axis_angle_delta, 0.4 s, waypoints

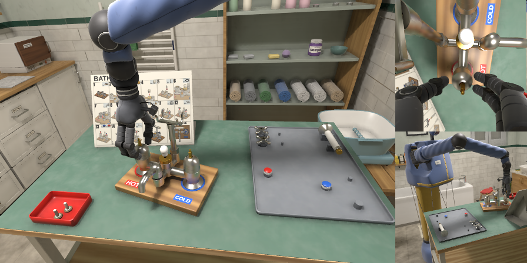R 861 100 124, 1 0 -100, -68 73 -1, 53, tips 0 -38 176, 15 37 178, -15 37 178. Base. Camera 227 148 552, 78 -31 -54, -40 -92 -6

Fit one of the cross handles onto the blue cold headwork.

position: -0.1 -2.0 10.2; rotation: 0.04 0.04 1.00 3.2; gripper: 5.4; index: 0.0 0.0 0.0; middle: 0.0 0.0 0.0
base: 0.0 0.0 0.0
